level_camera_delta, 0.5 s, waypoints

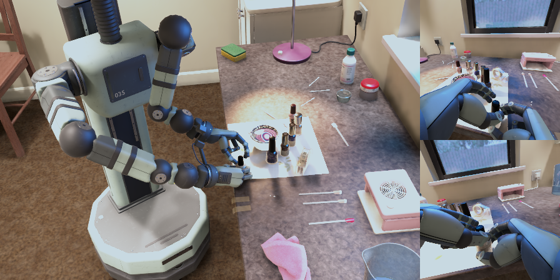R 22 929 975, 35 53 77, 91 1 -41, 23, tips 12 20 104, 20 56 105, 5 56 105, -9 35 49. L 21 891 983, 46 67 -59, -79 0 -61, 28, tips 13 -20 104, 20 -60 105, 6 -60 105, -9 -34 56. Camera 955, -5 64 77, 100 8 0

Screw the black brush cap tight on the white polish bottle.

R500500500500500500485t502524492i498486496m500490496r500500499 L495501500500500500492t500494499i500504499m499504499r500500499
